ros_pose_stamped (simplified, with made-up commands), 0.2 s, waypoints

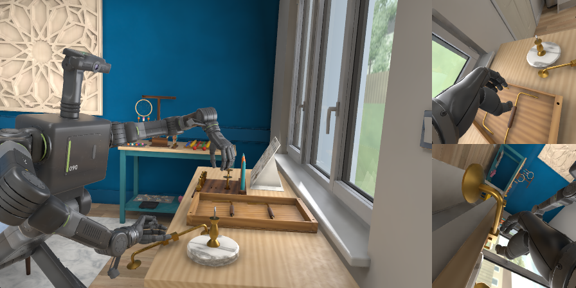R 422 36 40, 66 73 -16, -74 67 0, 34, tips 15 22 124, 23 71 125, 6 72 125, -10 40 66, -21 39 59. L 501 312 233, 0 0 -100, -90 43 0, 37, tips 15 -21 124, 21 -73 125, 4 -73 125, -13 -72 121, -28 -74 109. Base. Camera 939 -850 499, -36 92 -14, 93 37 5
right_pose: {position: {x: 0.4215, y: 0.0364, z: 0.0399}, orientation: {x: -0.311, y: 0.694, z: 0.263, w: 0.594}}
right_gripper: {position: 0.0341}
right_thumb: {thumb_x: 0.0150, thumb_y: 0.0222, thumb_z: 0.1244}
right_index: {index_x: 0.0234, index_y: 0.0708, index_z: 0.1249}
right_middle: {middle_x: 0.0064, middle_y: 0.0716, middle_z: 0.1251}
right_ring: {ring_x: -0.0100, ring_y: 0.0398, ring_z: 0.0657}
right_little: {little_x: -0.0213, little_y: 0.0387, little_z: 0.0592}
left_pose: {position: {x: 0.5013, y: 0.3119, z: 0.2329}, orientation: {x: -0.535, y: 0.845, z: -0.001, w: 0.000}}
left_gripper: {position: 0.0366}
left_thumb: {thumb_x: 0.0146, thumb_y: -0.0211, thumb_z: 0.1245}
left_index: {index_x: 0.0215, index_y: -0.0728, index_z: 0.1255}
left_middle: {middle_x: 0.0042, middle_y: -0.0726, middle_z: 0.1250}
left_ring: {ring_x: -0.0127, ring_y: -0.0725, ring_z: 0.1213}
left_little: {little_x: -0.0278, little_y: -0.0744, little_z: 0.1095}
base: {forward: 0.0000, left: 0.0000, turn_left: 0.000}

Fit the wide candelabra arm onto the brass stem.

right_pose: {position: {x: 0.4212, y: 0.0359, z: 0.0334}, orientation: {x: -0.312, y: 0.693, z: 0.263, w: 0.594}}
right_gripper: {position: 0.0345}
right_thumb: {thumb_x: 0.0151, thumb_y: 0.0219, thumb_z: 0.1244}
right_index: {index_x: 0.0234, index_y: 0.0709, index_z: 0.1249}
right_middle: {middle_x: 0.0064, middle_y: 0.0715, middle_z: 0.1250}
right_ring: {ring_x: -0.0101, ring_y: 0.0399, ring_z: 0.0661}
right_little: {little_x: -0.0210, little_y: 0.0387, little_z: 0.0591}
left_pose: {position: {x: 0.5013, y: 0.3119, z: 0.2328}, orientation: {x: -0.535, y: 0.845, z: 0.000, w: 0.000}}
left_gripper: {position: 0.0371}
left_thumb: {thumb_x: 0.0145, thumb_y: -0.0211, thumb_z: 0.1245}
left_index: {index_x: 0.0214, index_y: -0.0728, index_z: 0.1254}
left_middle: {middle_x: 0.0042, middle_y: -0.0727, middle_z: 0.1249}
left_little: {little_x: -0.0278, little_y: -0.0745, little_z: 0.1094}
base: {forward: 0.0000, left: 0.0001, turn_left: 0.000}
